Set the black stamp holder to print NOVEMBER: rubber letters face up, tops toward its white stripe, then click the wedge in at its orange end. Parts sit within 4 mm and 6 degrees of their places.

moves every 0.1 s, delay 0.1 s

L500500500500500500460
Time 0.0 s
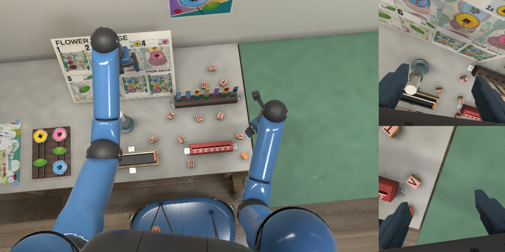C576 R561821326499600506581498559094e545777246 L438783363502600503595498530094e436751285

L502501499500496499460
L506504497500490498460
L513509494499480496500
L520514492499469493460
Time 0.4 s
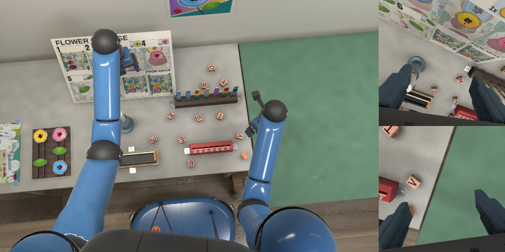C576 R561822326499600506581498559094e545777246 L441786361505600503589495545072e436752284

L524516490498461491462
L526517488496458490500
L527518487494457490500
L527518487493456491500
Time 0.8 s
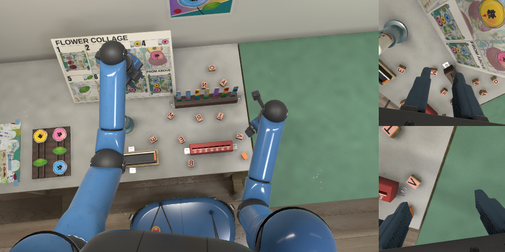C576 R561822326499600506581498559094e545777246 L452793356517599504544489589034e438758277

L526517488492456491500
L526517487491456491500
L526516487490457491500
L525516487489457491500
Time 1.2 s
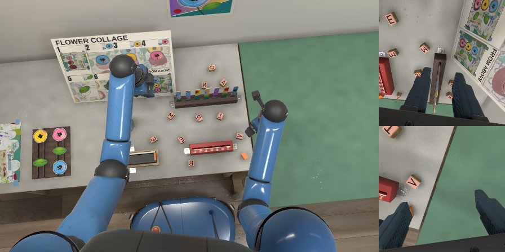C576 R561822326499600506581498559094e545777246 L464801351527596505477501597034e440763270

L525516487488457490500
L524515488487458490500
L523514489486458489500
L523514489485458488500
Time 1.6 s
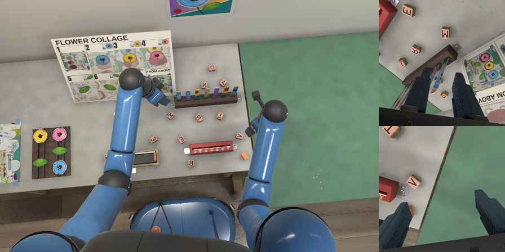C576 R561822326499600506581498559094e545777246 L475808346537592508425525561034e441767263

L522513490483460488500
L521512491483461487500
L521511492482461486500
L520510493481461485500
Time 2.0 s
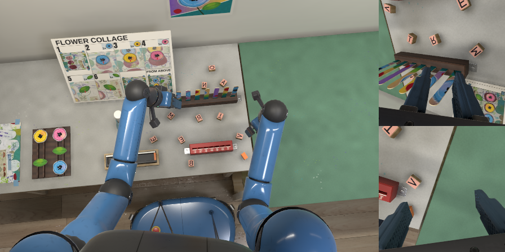C576 R561822326499600506581498559094e545777246 L485814342550586511413550499034e441770257

L518509495480462485500
L517508495479463484500
L517507496479463484500
L516507497478464484500
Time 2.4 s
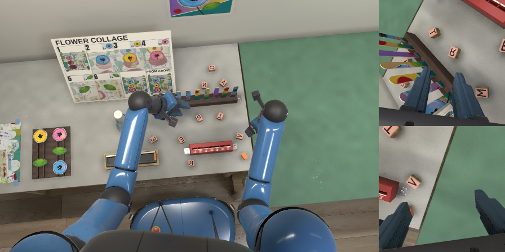C576 R561822326499600506581498559094e545777246 L493817340561577517445557439034e441772251

L515507497477465483500
L514506497477465483500
L514507498476466483500
L513508499476467482500
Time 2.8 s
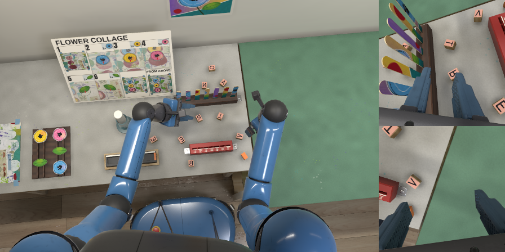C576 R561822326499600506581498559094e545777246 L499821339569568526501535406034e441774246

L511512499478470483500
L510516499481474485500
L508515500487482489500
L505514500493491495500
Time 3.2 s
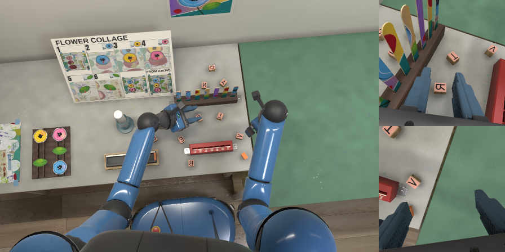C576 R561822326499600506581498559094e545777246 L504827339571561535542503409034e441775243

L502509500497496498500
hold
hold
L500501500
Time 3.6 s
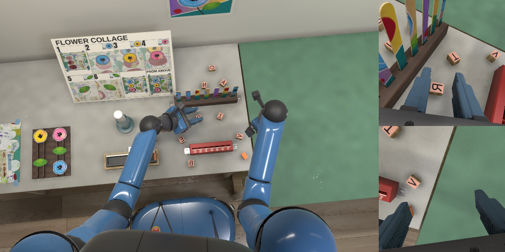C576 R561822326499600506581498559094e545777246 L504829339571560536545499411034e441775243

L501506500501501500500
L502512501
L504519503
L506523504
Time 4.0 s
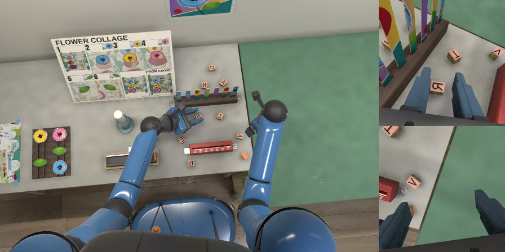C576 R561822326499600506581498559094e545777246 L505835340572560536545500411034e442774246

L506521502
L504517501
L502511501
L501505501500501501480
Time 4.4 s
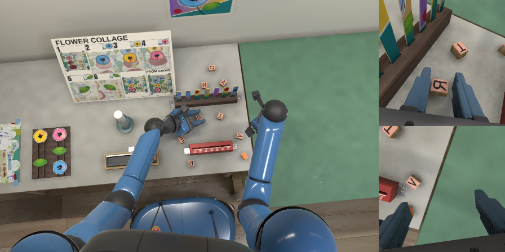C576 R561822326499600506581498559094e545777246 L507843341572560536545500411034e444772251

hold
L500501499500500500500
hold
hold
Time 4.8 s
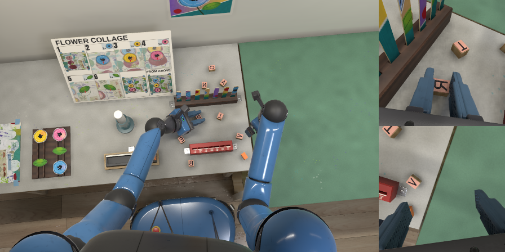C576 R561822326499600506581498559094e545777246 L508843341572560536544500410025e444772251

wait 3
L501494500
L501486498499500500500
L503477489495502498500
L504473478492504495500
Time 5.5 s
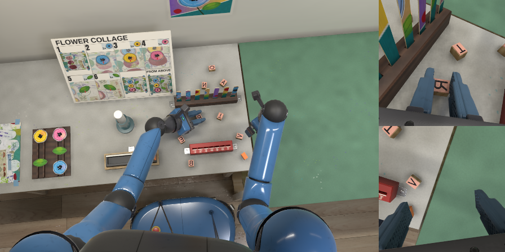C576 R561822326499600505581498559094e545777246 L508839340572561534544499410025e443773248

R500499499 L503476470492506495500
L501480466494509496500
L496480471501510500500
L491479480508509503500
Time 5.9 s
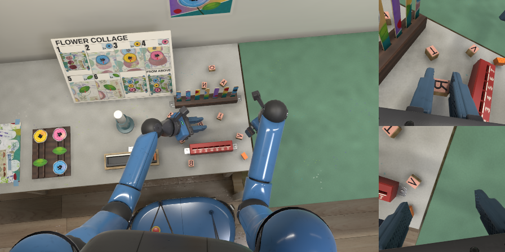C576 R561821326499600506581498559094e545777246 L509829327578559521534488407025e440776238

L491483487509506503500
L494490492506503502500
L498495496503502501500
L500498499
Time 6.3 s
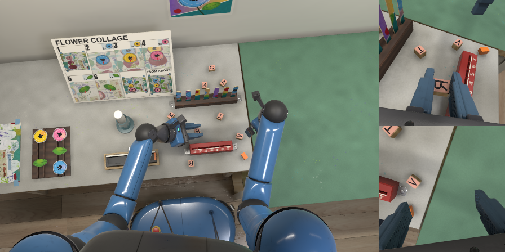C576 R561821326499600506581498559094e545777246 L505823321577560521527500404025e438777232

hold
hold
B499502500
B497510500
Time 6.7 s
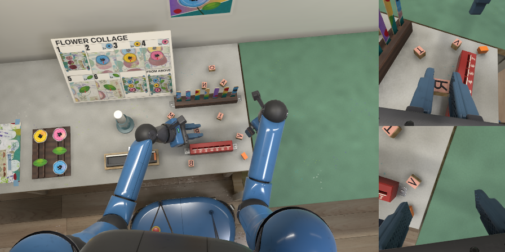C576 R561822326499600506581498559094e545777246 L505823321577560521526500403025e438777232

B495520500
B493530499
B491538499
B489543500
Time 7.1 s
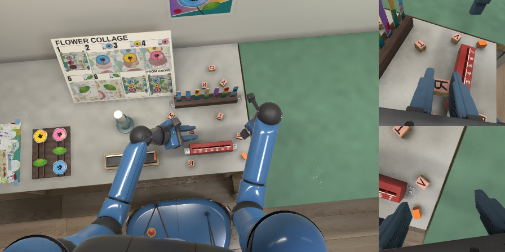C576 R552822323498600505581498559094e533777241 L497823318577561521526500403025e426777228

B488545500
B488545499
B489542499
B491537500
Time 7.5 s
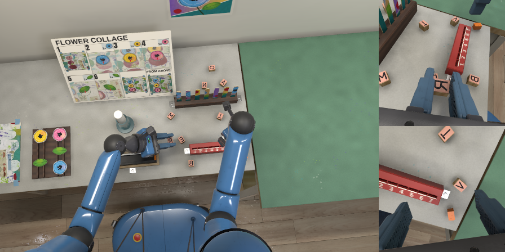C576 R531821315499600506581498559094e514777234 L476822310577560521526500403025e407777221

B493529500
B495520500
B497510500
hold
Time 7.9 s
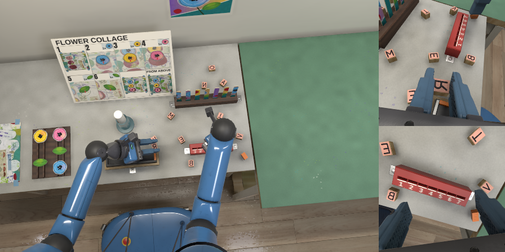C576 R520821311499600506581497559094e504777230 L464822306577560521526500403025e398777217

hold
hold
hold
hold
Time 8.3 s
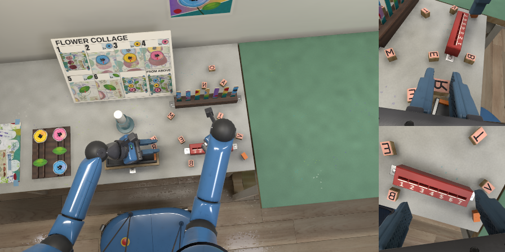C576 R521822311498600505581498559094e505777230 L466823306577561521526500403025e398777218

R490500501502500500460 L490499498500501500500
R482502503505500501460 L482499496499502500500
R469504505510500503460 L469499492498504500500
R456505506515500505500 L457498490498506500500
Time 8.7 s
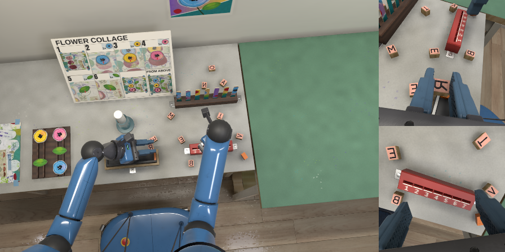C576 R515822312497599511581496558094e503777226 L460822305577561518524499403025e396777216

R447504506517500507460 L449497488499507499500
R441502505519500509467 L445498486500507499500
R439501504519501512500 L447499486501506500500
R439500502518501515500 L452501488501504501500
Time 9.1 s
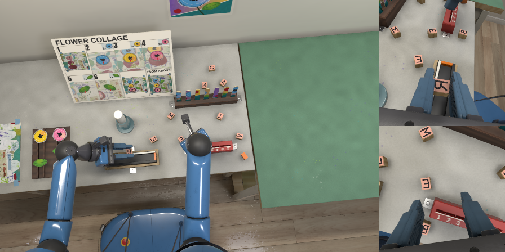C576 R491824314487592536582490556044e502778212 L437821299580560511514498401025e394778213

R441499501518501517500 L464509490501503501500
R446499500517502517500 L477517493501503500500
R457504501513501515500 L489518496
R469510502509500511500 L496513499
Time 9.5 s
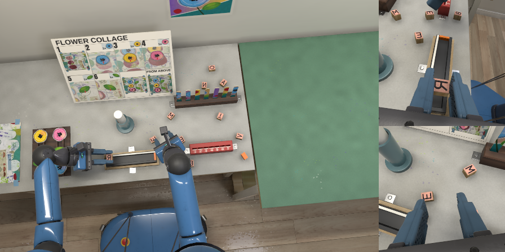C576 R466824315468575558585496552045e505777203 L423826295580559508510500401025e393778213

R483513502505501506500 L499507500
R493511502503500503500
R498506501 L500500500
hold
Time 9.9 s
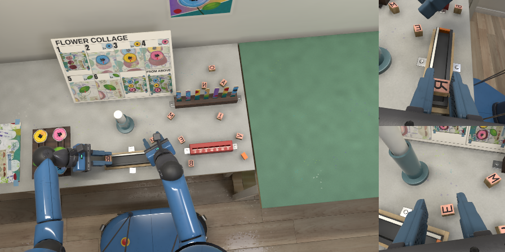C576 R460829316463568563586500551045e506777203 L422829295580560508510500400025e393778214

hold
hold
hold
hold
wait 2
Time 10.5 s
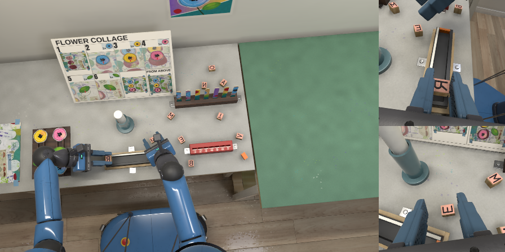C576 R460830315462568563586500552045e506777203 L422829295580560508510500400025e393778214

hold
R500505501 L501508501
R500512503 L501516501500499501500
R499519505 L500515501
R498524506 L500510500
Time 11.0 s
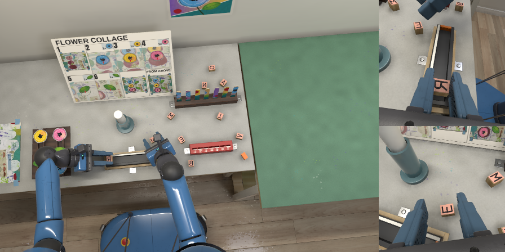C576 R460833316462568563586500552045e505777205 L423833295579560509511500401025e392777215

R498522505 L500507500
R498517503 L500506499
R498510502 L500505499
R499505501 L499504500
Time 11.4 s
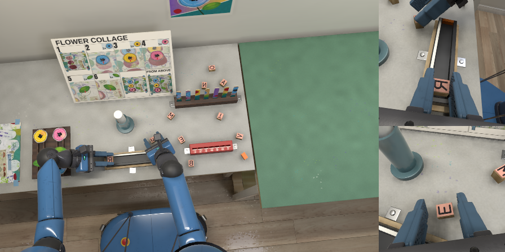C576 R459842319462568563586500552045e504778209 L423837295579560509511500401025e392777215

L498503500
hold
L499500500
hold
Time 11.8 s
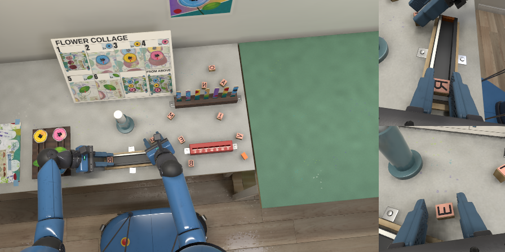C576 R459843319462568563586500552045e504778209 L422838295579560509511500401025e392777216

hold
R500500500499500500470 L500500500500500500511
hold
hold
hold
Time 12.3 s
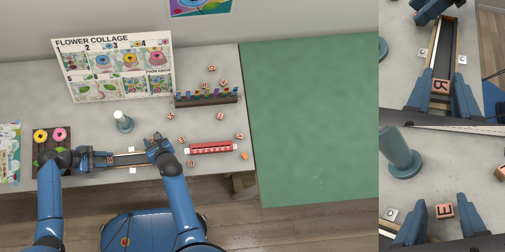C576 R459843319462569562586500552031e504778210 L422838295579560509511500401036e392777216

hold
hold
R500499500 L500498500
R500492500 L500491500
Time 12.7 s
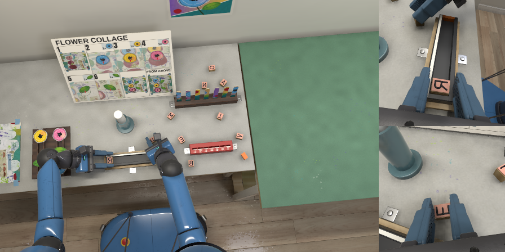C576 R459843319462569562586500552025e504778210 L422838295579560509511500401036e392777216

R499484499 L499483501
R494475497499496500500 L497475506500499501500
R486468494498490501500 L492469514500498502508
R472471486496479501500 L484471529499496503500
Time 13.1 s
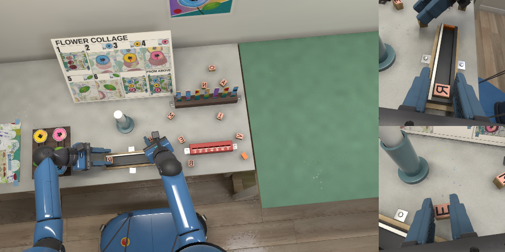C576 R456832317458569558582501557025e504777208 L420827298578562510512500401036e392777216

R459478478495467501500 L477476542499494504500
R456484475497460501500 L476481543499493504500
R459488472499457501500 L478485537499493504500
R465493471501458501500 L484490525499495503500
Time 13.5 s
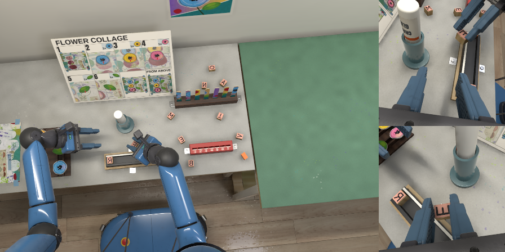C576 R438825306434571525539504592025e502778216 L410818316573566516522500402044e388775229

R472497472503461502500 L491493514500497501500
R481507478503469502500 L496496506
R488516484502479502500
R494517491501489501500
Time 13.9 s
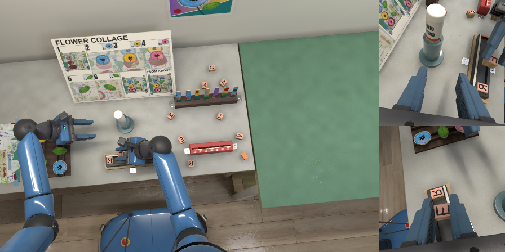C576 R429827296428569495493500600025e499778225 L407816320572567518525500403044e387774232

R498513497500496500500
R500507499500499500500
hold
R501500500
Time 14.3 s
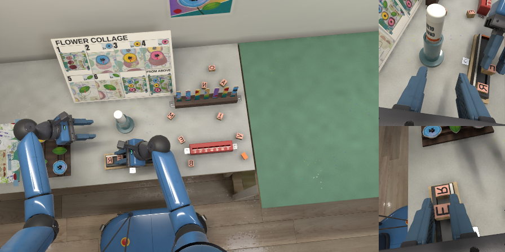C576 R428831296428568492490500599025e498777226 L408816320572567518525500403044e387774232

hold
R500500500
hold
R496500500
R490501499
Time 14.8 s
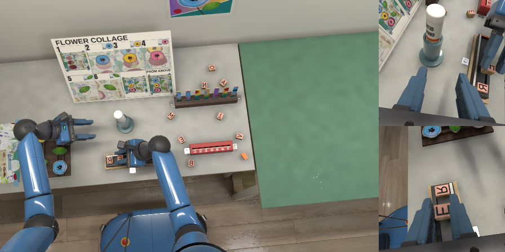C576 R428831296428569492490500599025e498777226 L408816320572567518525500403044e387774232

R487501499
R489502499
R493503499
R497504499
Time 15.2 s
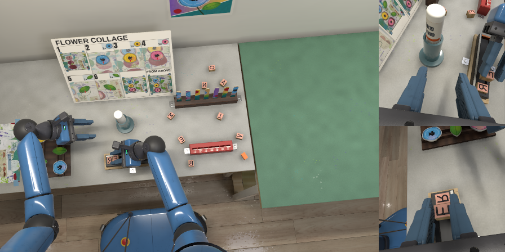C576 R423832295428569492490500599025e497777227 L407816320572567518525500403044e387774232

R499506499
R500507500
R500507500
R500507500
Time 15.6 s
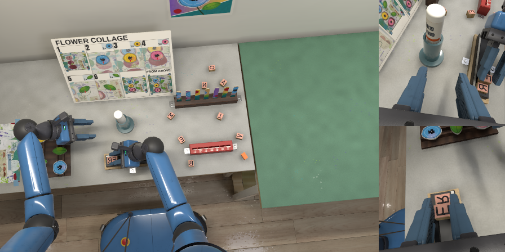C576 R423835295428568492490500599025e497777228 L408816320572567518525500403044e387774232

R500506500
R500504500
R499503499
R498502499
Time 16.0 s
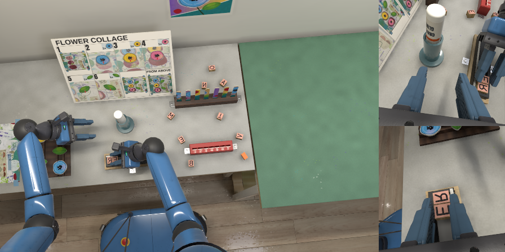C576 R423837295428569492490500599025e496777229 L408816320572567518525500403044e387774232

hold
hold
R499501500500500500511
hold
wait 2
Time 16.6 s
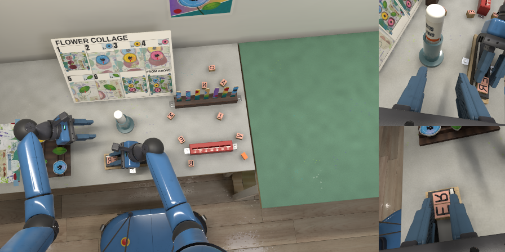C576 R422837295427568493490500599026e496777229 L408816320572567518525500403044e387774232

hold
R500500500
R500498500
R500491500
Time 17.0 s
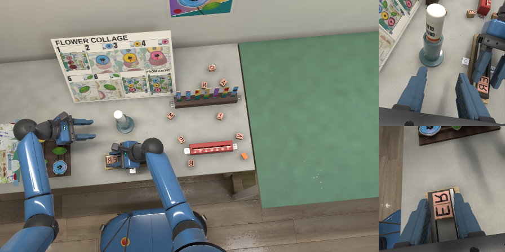C576 R422838295427568493490500599036e496777229 L407816320572567518525500403044e387774232

R502483500
R509476506499502501500
R519472513497504501508
R533476522497506502500
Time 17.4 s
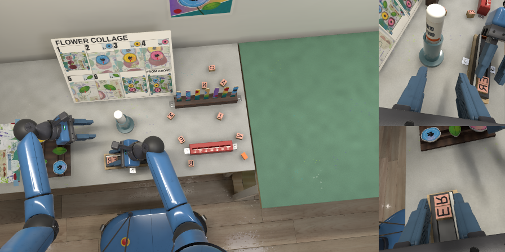C576 R425829297427568494492501600036e497777228 L407816320572567518525500403044e387774232

R544483529497509503500 L502500500500500501490
R550486532497510503500 L509500497499501500500
R552486533498510503500 L518501492497504499500
R552486532500510503500 L532502485495507498500
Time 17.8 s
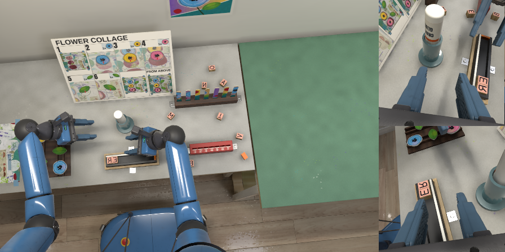C576 R445821310424565501505505600044e500777231 L410817319572567516523499403044e388774232

R553486531501510502500 L546502479494509498500
R554486530502511502500 L554502477495511499500
R554486529503511502500 L557502478496511499500
R549488525503510502500 L558502480497509500500
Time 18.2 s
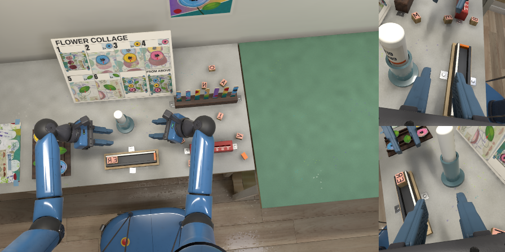C576 R468815324422561514521504598044e505776237 L431818310575567500509491401034e393775230

R540489522503508501500 L558502481498508501500
R527493515502506500500 L557502482500506501500
R517495509502504500500 L558502484502504500500
R507498503 L558504485503500498500
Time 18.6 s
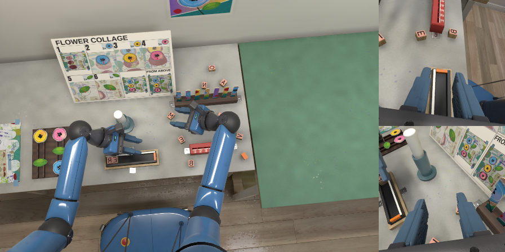C576 R484811332423559525532501595044e508775240 L457819302573568491498489401034e400775229

R502499500 L558505486503497497500
L559507486504496497500
L557508488505495497500
L547513490505495498500
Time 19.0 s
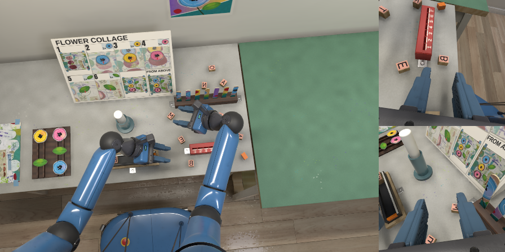C576 R485810332424559526532500595044e508775240 L483822296575566497501494400034e405775226

L536517492505496498500
L521516496
L508512499
L502506501501499500500
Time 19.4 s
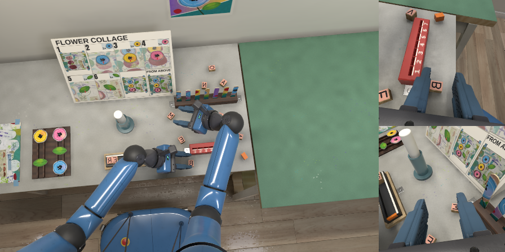C576 R485810332424559526532500595044e508775240 L497829293576565503505499400034e408774226

L500502501
hold
hold
hold
hold
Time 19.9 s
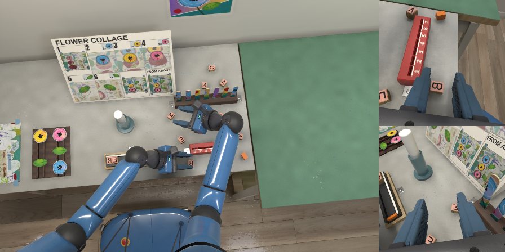C576 R485810332424559526532500595044e508775240 L497830293576565505506500400034e408774226

hold
R500499500
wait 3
L501505500
R500500500 L503512500
L505519500
